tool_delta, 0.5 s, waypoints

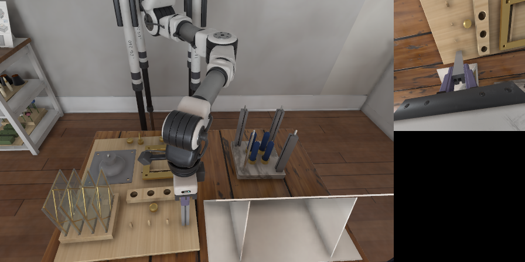R -16 492 299, 0 100 0, -11 0 99, 22. Base. Camera 646, 2 67 74, 100 -3 0

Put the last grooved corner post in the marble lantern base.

R471521352500500478479
